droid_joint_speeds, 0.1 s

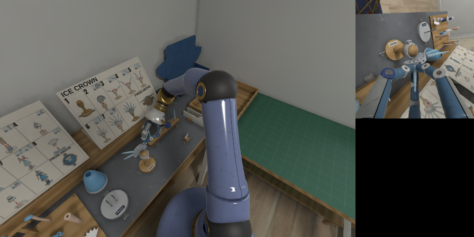R joints 7 39 20 91 27 77 -85, 452 197 153, -45 55 -70, 24 83 50, 7, tips 0 -11 147, 10 5 147, -11 6 147. Torso joints 502. Base. Camera 18 135 726, 67 -14 -73, -20 -98 0

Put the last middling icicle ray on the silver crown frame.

[0.00, 0.00, 0.00, 0.00, 0.00, 0.00, 0.00, 0.91, 0.000, -0.015, 0.000, 0.009, 0.008, -0.001, -0.009, 0.008, -0.001, 0.000, 0.000, 0.000, 0.00]
